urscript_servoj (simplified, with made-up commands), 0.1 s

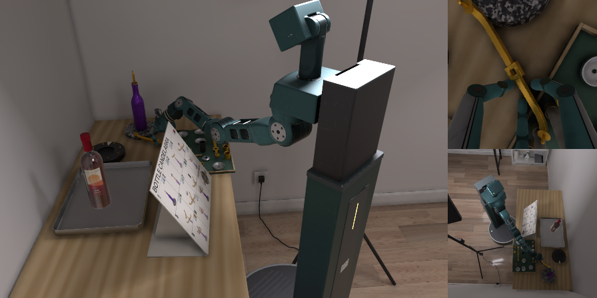R joints 4 60 41 37 -62 120, 765 21 24, 27 3 -96, -66 -72 -21, 36, tips 0 -26 152, 23 13 152, -23 13 152. Torso joints 459. Base. Camera -511 856 901, 61 -59 -52, -70 -71 -2
servoj([0.0663, 1.0471, 0.7237, 0.6451, -1.0862, 2.0935])
rq_move(192)
set_thumb([0.000, -0.026, 0.152])
set_index([0.023, 0.013, 0.152])
set_middle([-0.023, 0.013, 0.152])
set_torso([0.459])
set_base([0.000, 0.000, 0.0000])

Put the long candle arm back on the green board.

rq_move(193)
set_base([0.000, 0.000, -0.0002])
